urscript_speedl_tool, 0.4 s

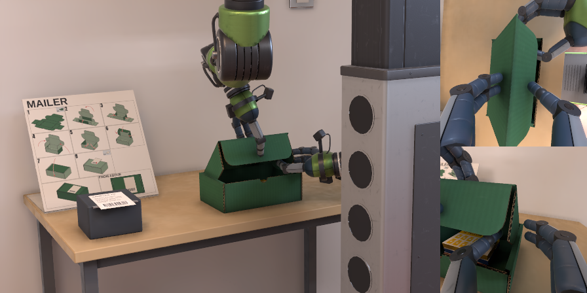R 164 395 1750, -63 5 77, 76 -17 63, 35, tips 0 -27 145, 12 25 146, -12 25 146. L 72 345 1705, 20 91 37, 42 26 -87, 42, tips 0 32 145, 12 -26 146, -12 -29 146. Base. Camera 492, -1 20 98, 100 3 0

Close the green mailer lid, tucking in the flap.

speedl(in_tool([0.000, 0.001, -0.046, 0.00, 0.00, 0.00]), a=5) # right
rq_move(183) # right
set_thumb([0.000, 0.000, 0.000]) # right
set_index([0.000, 0.000, 0.000]) # right
set_middle([0.000, 0.000, 0.000]) # right
speedl(in_tool([0.000, 0.000, 0.000, 0.00, 0.00, 0.00]), a=5) # left
rq_move(175) # left
set_thumb([0.000, 0.003, 0.000]) # left
set_index([0.000, -0.003, 0.000]) # left
set_middle([0.000, -0.004, 0.001]) # left
set_base([0.000, 0.000, 0.000])
